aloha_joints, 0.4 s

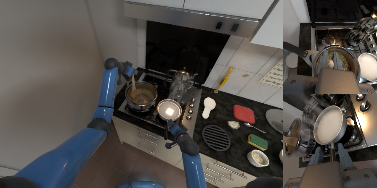R joints -1 -25 125 6 -45 37, 463 -196 201, 82 8 -57, -32 -76 -56, 42. L joints -7 39 80 24 -77 -29, 759 45 367, 58 -47 -67, -64 -77 0, 14. Torso joints 839. Base. Head 0 50. Camera 108 1 911, 64 0 -77, 0 -100 0
[-0.118, 0.685, 1.391, 0.425, -1.342, -0.512, 0.15, -0.009, -0.432, 2.182, 0.098, -0.792, 0.640, 0.45, 0.839, 0.000, 0.000, 0.000, 0.001, 0.872]

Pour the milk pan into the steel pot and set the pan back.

[-0.181, 0.576, 1.589, 0.376, -1.407, -0.426, 0.00, -0.008, -0.432, 2.181, 0.098, -0.792, 0.640, 0.45, 0.839, 0.000, 0.000, 0.000, 0.004, 0.871]
